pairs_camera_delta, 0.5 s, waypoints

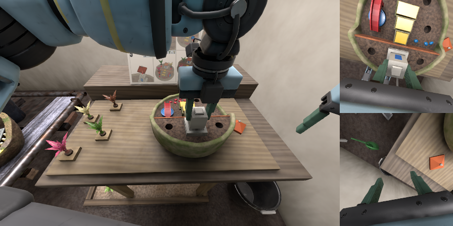R 363 57 267, 2 69 72, -75 -47 47, 68. L 74 5 298, 0 70 72, 100 -3 2, 39. Base. Head 9 46. Camera 379, 0 -69 -72

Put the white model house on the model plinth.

R: position x=+0 y=+0 z=+0 | L: position x=+0 y=+8 z=+8 rotation rx=+0.1 ry=+0.3 rz=+0.6 grip=-8 | base forward=+0 left=+0 turn_left=+0.0 | head pan=+0.0 tilt=-0.3
